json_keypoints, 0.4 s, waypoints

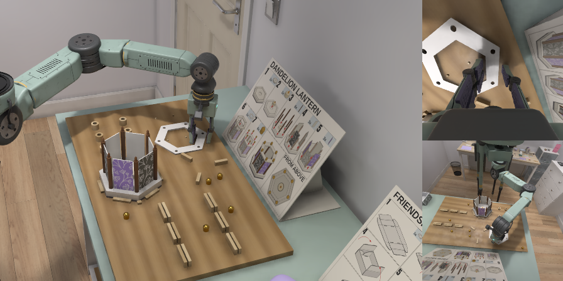R 790 -152 38, 1 3 -100, 68 -74 -1, 38. Base. Camera -122 -1272 1054, 53 62 -58, 78 -62 5
{"arm": {"points": [788.1, -154.9, 158.4, 770.1, -130.4, 38.7, 809.3, -173.1, 38.1]}, "base": [0.0, 0.0, 0.000]}

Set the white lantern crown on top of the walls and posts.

{"arm": {"points": [788.0, -154.9, 156.4, 782.9, -144.4, 36.5, 796.5, -159.1, 36.3]}, "base": [0.3, -0.1, 0.000]}
